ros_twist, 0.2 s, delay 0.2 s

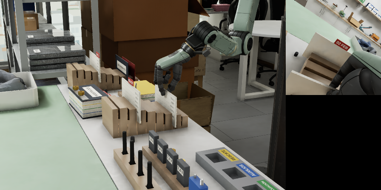R 435 499 125, 11 5 -99, 96 26 12, 0, tips 19 48 148, 22 65 150, 8 52 86, -13 48 76. Base. Camera 286 1945 583, 15 -94 -31, -99 -16 -1

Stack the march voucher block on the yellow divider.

twist: {linear: {x: 0.000, y: -0.001, z: 0.084}, angular: {x: 0.00, y: 0.00, z: 0.00}}
gripper: {position: 0.000}
thumb: {thumb_x: 0.000, thumb_y: 0.000, thumb_z: 0.000}
index: {index_x: 0.000, index_y: 0.000, index_z: 0.000}
middle: {middle_x: 0.000, middle_y: 0.002, middle_z: -0.013}
ring: {ring_x: 0.000, ring_y: 0.004, ring_z: -0.013}
cmd_vel: {linear: {x: 0.000, y: 0.000}, angular: {z: 0.00}}
